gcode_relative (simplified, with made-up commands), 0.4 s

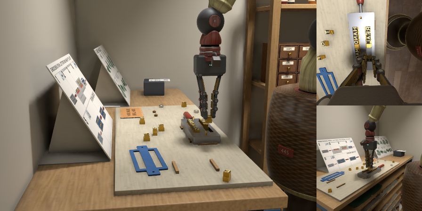R 429 -119 934, 1 2 -100, -92 39 0, 14. Base. Camera 1088 713 1197, -48 -85 -22, -87 50 -1

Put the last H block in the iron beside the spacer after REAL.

G91 G1 X-3.2 Y-14.6 Z-5.1 A0.0 B0.0 C0.0 S10.2
